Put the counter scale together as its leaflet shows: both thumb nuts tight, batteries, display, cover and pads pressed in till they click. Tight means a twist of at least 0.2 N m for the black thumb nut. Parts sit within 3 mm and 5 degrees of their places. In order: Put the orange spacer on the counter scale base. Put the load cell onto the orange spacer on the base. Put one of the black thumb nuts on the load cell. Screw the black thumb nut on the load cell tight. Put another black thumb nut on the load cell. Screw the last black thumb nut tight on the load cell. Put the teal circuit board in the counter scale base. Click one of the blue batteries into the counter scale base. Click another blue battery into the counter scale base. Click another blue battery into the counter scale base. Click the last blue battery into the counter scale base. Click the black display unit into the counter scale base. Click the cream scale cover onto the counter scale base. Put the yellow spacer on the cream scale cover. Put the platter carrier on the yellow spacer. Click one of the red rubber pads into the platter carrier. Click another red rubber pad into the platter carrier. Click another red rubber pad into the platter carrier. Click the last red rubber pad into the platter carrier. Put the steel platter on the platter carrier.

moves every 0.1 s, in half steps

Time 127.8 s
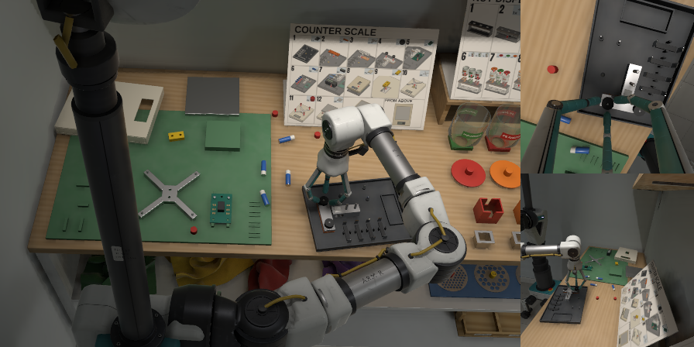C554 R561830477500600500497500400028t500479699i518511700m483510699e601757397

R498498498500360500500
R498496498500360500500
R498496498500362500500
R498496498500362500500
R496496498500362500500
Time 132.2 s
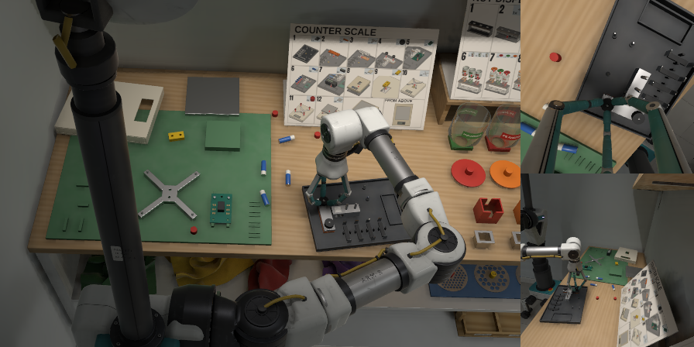C554 R561833477500600500496500400018t500485698i514508699m487507698e601757397

R502494500502640500500
R502494498502640500500
R500496498500640500500e500500500
R500494498500638500500
R500494498500638500500t500525490i464478481m535482482
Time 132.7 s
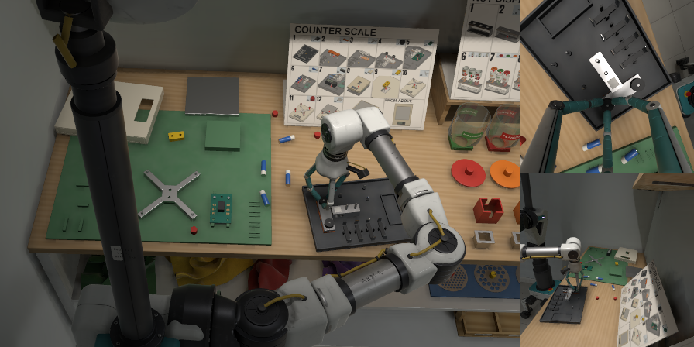C554 R561833477500600500412500453018t500485698i514508699m488508698e601758397

R500494498502638500500
R500494498502638500500e500500500
R500494498500638500500
R498494498500638500500
R498496498500632500500
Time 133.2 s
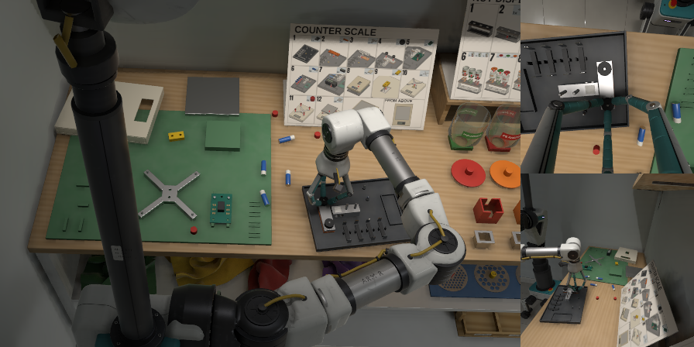C554 R561833477500600500410500543018t500485698i515508699m488508698e601758397

R498494498500592500500
R498494498500548500500
Ri463480481m533482483
hold
hold
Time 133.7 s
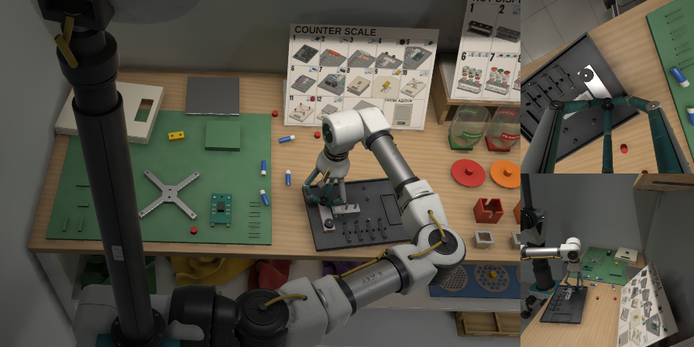C554 R561833477500600500443500582018t500485698i515508699m488508698e601759397

hold
hold
R496494498
R496492498
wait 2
Rt500513496i481490492m518491493
Rt500501500i500500501m501500500
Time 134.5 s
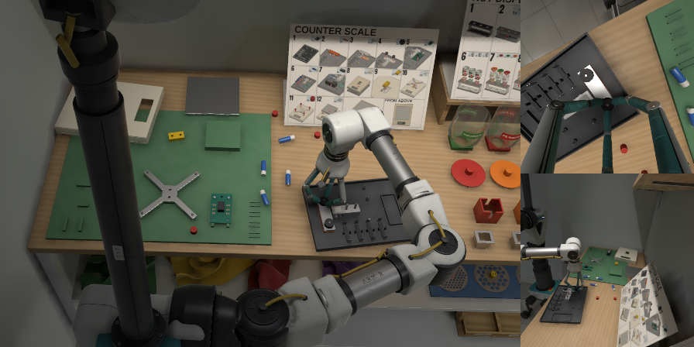C554 R561833477500600500442500582019t500484698i515508699m488508699e601759397

Rt500499500i501500500m499500500
Rt500499500i501501500m499500500
Rt500500499i500500499m500500499
hold
R498496498500476500500
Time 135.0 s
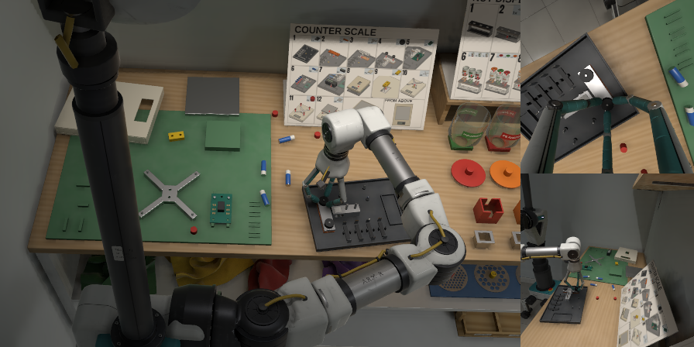C554 R561832477500600500442500581023t500482698i517509699m485509699e601759397

R498490498500432498500e500492502
R498488498500392498500
R498486498500370498500
R498488498500364500500i501501500m498501500
R498492498500362500500t500499501m497501501
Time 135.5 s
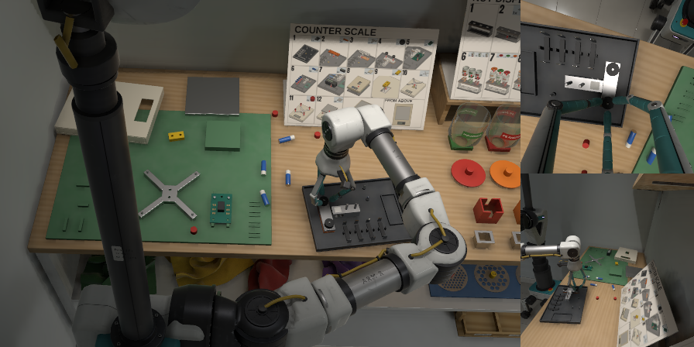C554 R561830477500600500401500512024t500482698i517509699m485509698e601757397

R498496500500362500500t500498501m497501501
R498496500500362498500t500498502e500498500
R498496500500362498500
R496496498500362498500
R496498498500362500500t500499500
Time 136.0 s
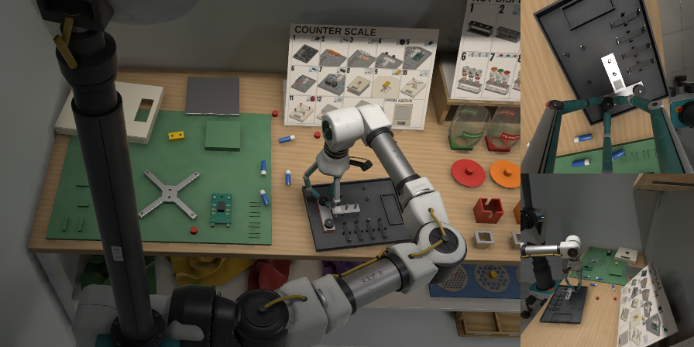C554 R561830477500600501439501421027t500480700i517510699m483510699e601757397

R498498498500362500500
R498496498500362500500e500496500
R498496498500362498500
R498496498500362498500
R498498498500362498500
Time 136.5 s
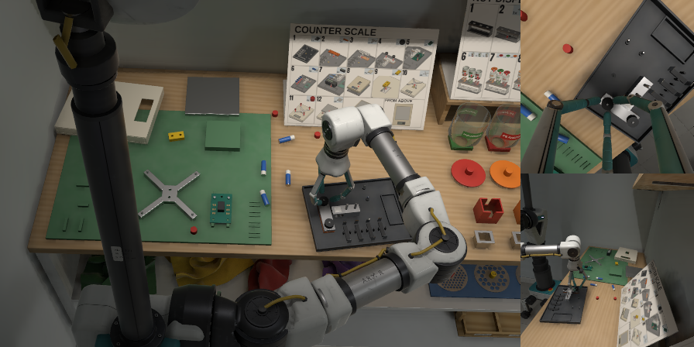C554 R561830477500600500538500407028t500479700i517510699m483510699e601757397

R498498498500362500500
R498498498500362500500
R498498498500362500500e500496502
R498496498500362498500
R498496498500362498500
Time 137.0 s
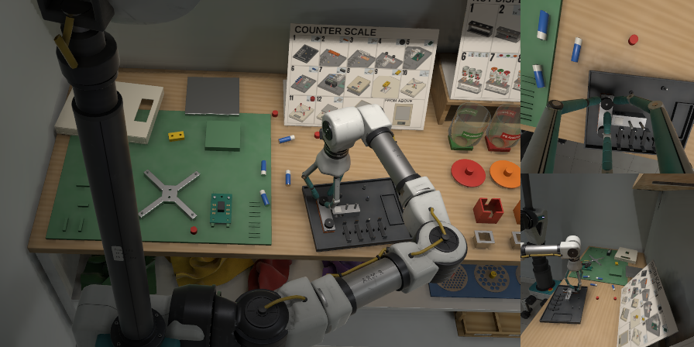C554 R561830477500600500599500486028t500479700i517510699m483510699e601756397

R498496498500362500500
R498498498500362500500
R498498498500362500500
R498498498500362498500
R498500498500362498500e500496500
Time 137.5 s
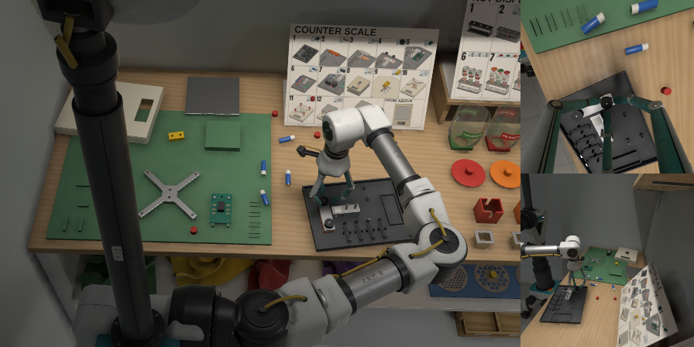C554 R561830477500600501563499578028t500479700i517510699m483510699e601757397

R496504499500362498500
R496508499498362500500
R498508500498386500500
R498504498500430500500
R498500498
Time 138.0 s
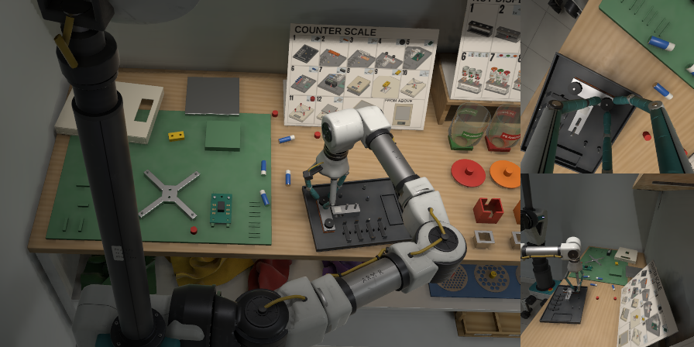C554 R561832477500600500486500599028t500479700i517510699m483510699e601757397

hold
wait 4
R498498498
R498500498
hold
hold
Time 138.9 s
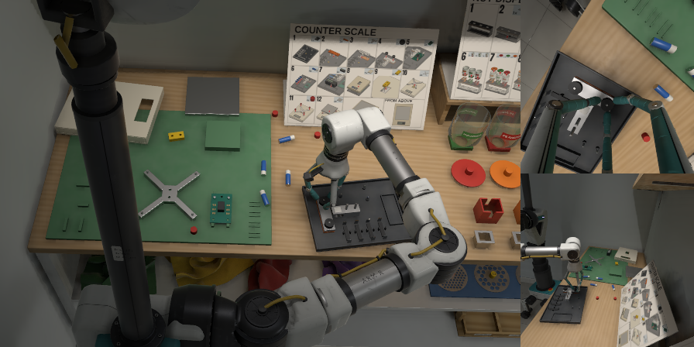C554 R561833477500600501485499599028t500479700i517510699m483510699e601757397

hold
R498496498500548500500t500503500i498499500m502499500
R498498498500598500500t500505500i496498500m504498500
R498498498500634500500t500505500e500500500
R498498498500644500500t500501500i500501500m504498500
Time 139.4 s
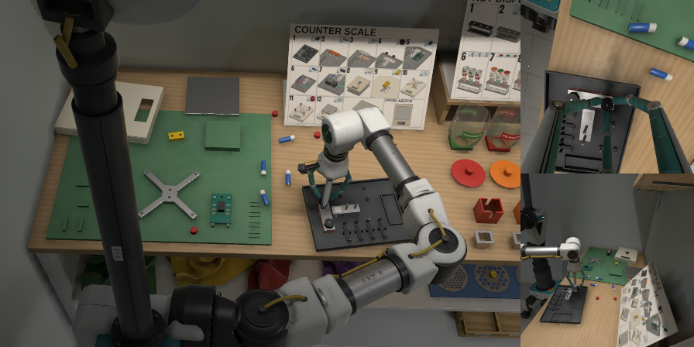C554 R561833477500600500519500598023t500482700i516509699m485509699e601757397

R498496500500646500500t500507498i492496498m506496498
R496498499500648500500t500521492i475486490m523486490
R496498499502648500500t500533485i461478479m537478479
R498496500502648500500t500536483i458476476m542477476e500500500
R500496500502646500500t500534485i459474476
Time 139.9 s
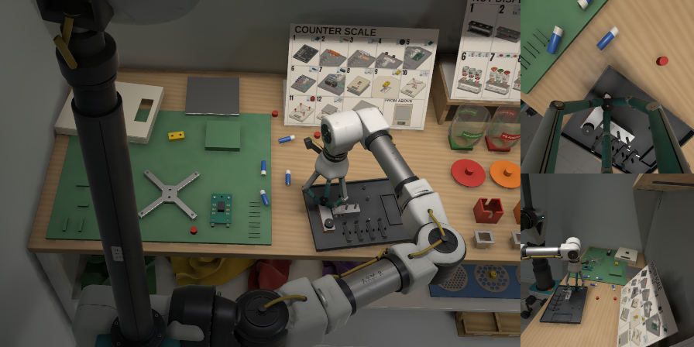C554 R561833477500600500596500527018t500485698i513509699m487506699e601758397

R500496502502648500500t500534485i458473475m543478475
R500496500502648500500i458472475m544478475
R500494500502648500500
R502494500500646500500e500498500
R502496500500648500500m544479475
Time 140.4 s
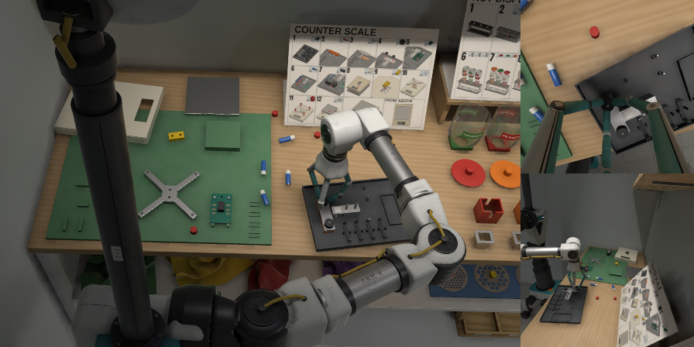C554 R561833477500600500559500419017t500485698i513509699m487506699e601758397

R502496500500648500500
R502496498502648500500i459471474m545480475
R502494498502648500500
R502494498502648500500e500500500
R500496498500648500500
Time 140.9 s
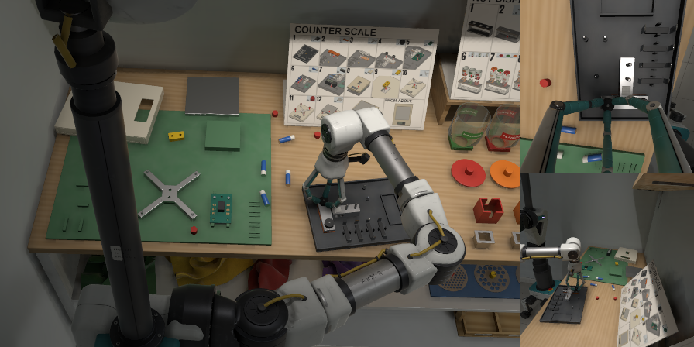C554 R561833477500600500454500411017t500486698i514508699m488508699e601758397

R501494496500646500500
R501496496500646500500
R501496496500648500500e500502500
R501494494500648500500i455475474m540477476
R499494494500640500500
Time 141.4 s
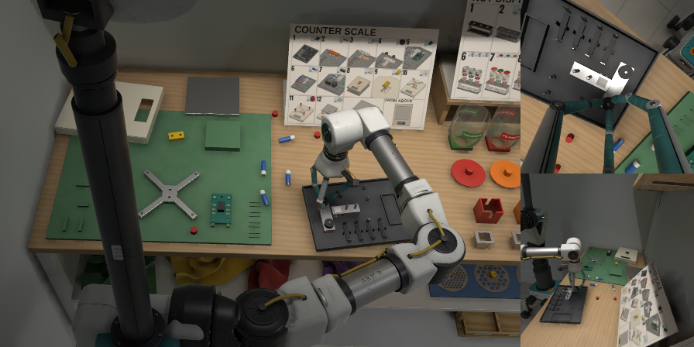C554 R561833478500600501400500490018t500486698i518505699m491510698e601758397

R499494494500598500500i452478474m538475477
R497494494
R497494494500516500500i452479474m537474477
hold
hold
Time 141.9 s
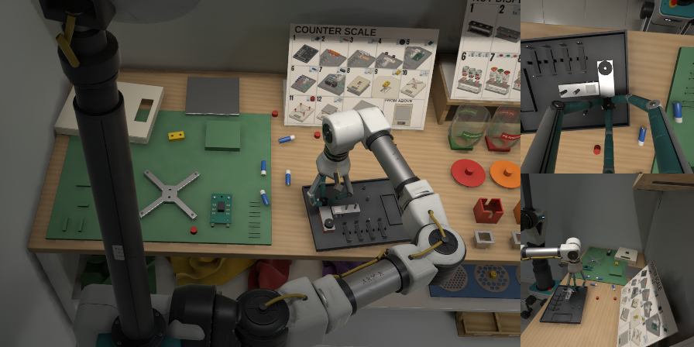C554 R562833478500600501410500543018t500486698i517506699m491509698e601759397

R495494495500528500500t501533486i451479474m537473477
R495494495500556500500
R495494495500578500500e500496500
R495494495500580500500t501533486i451480474
R495494495500558500500
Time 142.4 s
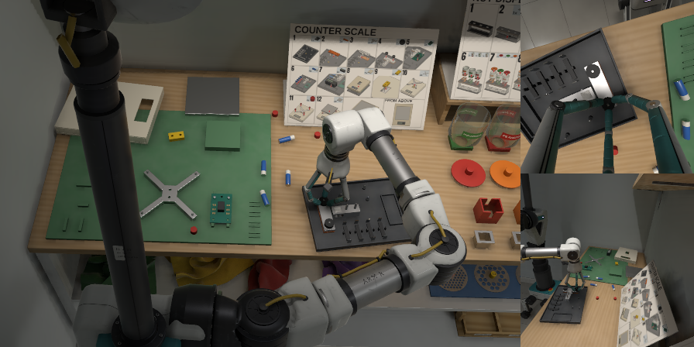C554 R562833477500600501433500574018t500485698i517506699m491509698e601758397

hold
Rt501533486i450481474m536472477
Rt501533486i449482473
hold
Rt501525490i462484482m528478484
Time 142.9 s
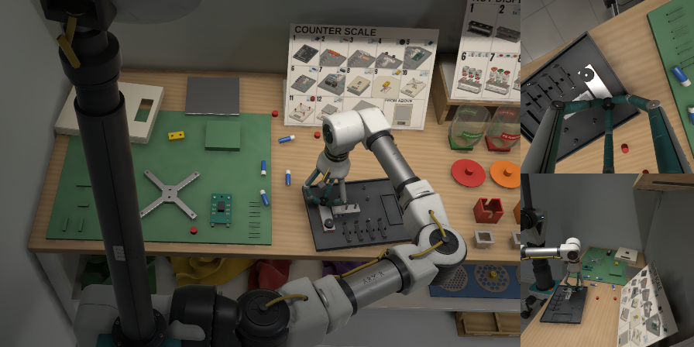C554 R562833477500600500443500582018t500485698i517506699m491509698e601758397

Rt500509497i486495496m510492496
Rt500499500i501500500m500501500
Rt500499500m499501500
Rt500499500i501501500m499500500
Ri501501500m500500499
